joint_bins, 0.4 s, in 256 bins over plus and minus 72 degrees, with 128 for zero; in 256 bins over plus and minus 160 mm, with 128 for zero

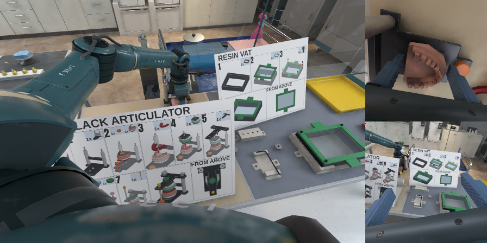R joints -49 48 81 144 -47 55 -54, 289 -279 1264, 67 72 -18, 73 -59 35, 110. L joints 80 39 -106 52 -82 68 -32, 574 370 891, 0 -1 -100, -70 -71 1, 72. Torso joints 482. Base. Head 33 47. Camera 96 43 1408, 57 37 -74, 55 -84 0

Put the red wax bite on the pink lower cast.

128 128 128 128 128 128 128 255 128 128 128 129 128 128 128 168 128 128 128 128 128 128
